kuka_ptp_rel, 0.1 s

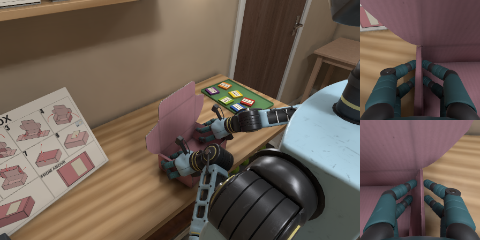R joints 26 48 -61 126 0 -64 155, 483 -118 46, 77 17 -62, 19 -98 -3, 11, tips 19 -13 131, 19 14 131, -19 16 131, -19 -23 132. L joints 3 15 -50 122 -35 -90 145, 440 95 39, 75 21 -63, 20 -98 -9, 3, tips 19 9 129, 19 -10 130, -19 -8 128, -19 11 128. Torso joints 753. Base. Camera 7 426 659, 59 -52 -61, -66 -75 1

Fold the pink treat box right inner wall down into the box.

R: PTP_REL {A1 -0.10, A2 0.08, A3 0.05, A4 0.03, A5 -0.06, A6 0.19, A7 0.11}
R: GRIP(0.0)
R: SET_thumb({thumb_x 0.0, thumb_y 8.1, thumb_z -5.0})
R: SET_index({index_x 0.0, index_y -11.6, index_z -8.2})
R: SET_middle({middle_x 0.0, middle_y -12.4, middle_z -8.1})
R: SET_ring({ring_x 0.0, ring_y 12.1, ring_z -7.1})
L: GRIP(0.0)
